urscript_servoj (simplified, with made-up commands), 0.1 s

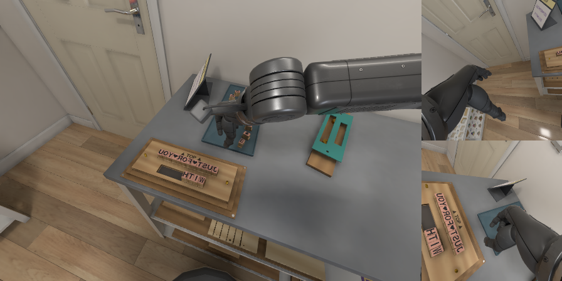R joints 134 45 -106 128 73 -73 80, 474 -123 87, 0 0 -100, 99 11 0, 16, tips 15 25 124, 15 69 126, 6 43 74, -10 40 66, -22 39 59. L joints 25 113 33 117 111 -85 38, 385 333 276, 0 0 -100, -100 0 0, 96, tips 15 12 123, 21 -106 124, 4 -106 125, -13 -107 122, -28 -104 102. Torso joints 135. Base. Head -12 35. Camera 199 -17 404, 64 -17 -75, -20 -98 5
right: servoj([2.3406, 0.7844, -1.8531, 2.2335, 1.2823, -1.2699, 1.4020])
right: rq_move(212)
right: set_thumb([0.015, 0.025, 0.124])
right: set_index([0.015, 0.069, 0.126])
right: set_middle([0.006, 0.043, 0.074])
right: set_ring([-0.010, 0.040, 0.066])
right: set_little([-0.022, 0.039, 0.059])
left: servoj([0.4362, 1.9783, 0.5706, 2.0507, 1.9350, -1.4759, 0.6661])
left: rq_move(0)
left: set_thumb([0.015, 0.012, 0.123])
left: set_index([0.021, -0.106, 0.124])
left: set_middle([0.004, -0.106, 0.125])
left: set_ring([-0.013, -0.107, 0.122])
left: set_little([-0.028, -0.104, 0.102])
set_torso([0.135])
set_base([0.000, 0.000, 0.0000])
set_head([-0.2046, 0.6132])

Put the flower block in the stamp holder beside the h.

right: servoj([2.3188, 0.9686, -1.8853, 2.1409, 1.3814, -1.0616, 0.8833])
right: set_middle([0.006, 0.044, 0.074])
right: set_little([-0.021, 0.039, 0.059])
left: servoj([0.4360, 1.9794, 0.5707, 2.0496, 1.9351, -1.4762, 0.6653])
set_head([-0.2022, 0.6108])
